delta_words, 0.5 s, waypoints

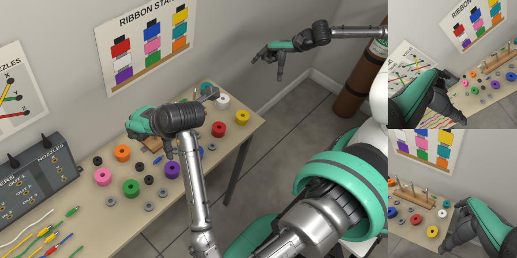R 312 822 899, -24 94 -25, -70 1 72, 72, tips 15 -12 123, 15 105 124, 6 44 75, -10 40 67, -22 39 60. L -52 660 463, 0 100 0, 70 0 -72, 72, tips 15 12 123, 15 -105 124, 6 -44 74, -10 -40 66, -22 -39 59. Base. Camera 1081, 5 80 60, 100 -7 0

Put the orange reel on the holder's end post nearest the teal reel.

R left 1 tipaway 0 close 1t500500500i500500501m500500500r500500500l500500501 L left 1 near 1 tipaway 0 close 1t500500500i500500501m500500500r500500500l500500500 B552628506
